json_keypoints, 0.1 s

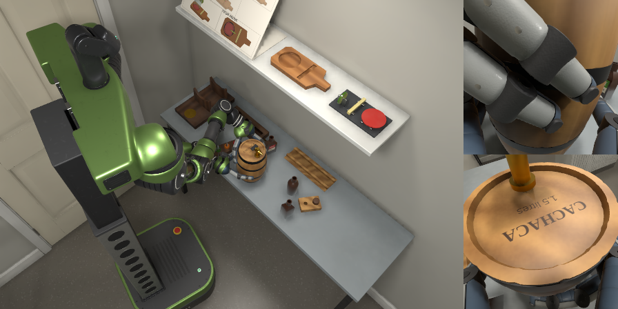R 517 -34 151, -15 -76 -63, -98 19 -1, 123, tips 0 -69 146, 12 72 146, -12 71 146. L 502 -43 108, 90 -43 -6, -43 -90 -3, 126, tips 0 71 145, 12 -72 146, -12 -71 146. Base. Camera -35 -804 1617, 28 47 -84, 86 -51 0
{"right": {"points": [534.5, 57.3, 226.6, 587.1, -47.9, 151.0, 446.5, -20.0, 150.3], "thumb": [0.0, -69.2, 145.9], "index": [11.5, 71.6, 146.0], "middle": [-11.5, 70.8, 146.4]}, "left": {"points": [394.0, 8.8, 115.2, 470.8, -108.4, 105.1, 533.6, 23.2, 110.0], "thumb": [0.0, 71.4, 144.9], "index": [11.5, -72.5, 145.8], "middle": [-11.5, -70.8, 146.3]}, "base": [0.0, 0.0, 0.000]}

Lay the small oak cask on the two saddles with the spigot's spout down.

{"right": {"points": [540.1, 65.8, 282.7, 584.0, -33.1, 200.1, 461.4, 4.5, 190.0], "thumb": [0.0, -34.3, 149.8], "index": [11.5, 41.0, 150.9], "middle": [-11.5, 41.3, 151.2]}, "left": {"points": [410.9, 44.3, 154.5, 481.3, -71.9, 139.5, 547.2, 38.6, 163.4], "thumb": [0.0, 35.2, 149.8], "index": [11.5, -40.6, 150.9], "middle": [-11.5, -41.0, 151.3]}}
